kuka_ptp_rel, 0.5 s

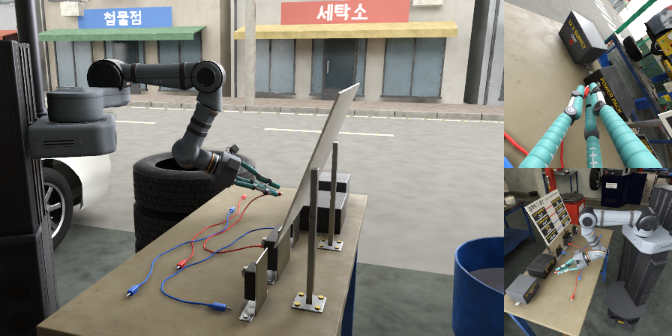R joints -54 75 82 124 25 -110 120, 622 4 75, 90 -14 -42, 41 -7 91, 14. Torso joints 860. Base. Camera 154 -1252 461, 29 93 -23, 95 -30 1

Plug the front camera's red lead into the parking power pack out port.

PTP_REL {A1 -6.58, A2 1.74, A3 2.34, A4 -6.05, A5 18.81, A6 5.56, A7 6.41}
GRIP(0.3)
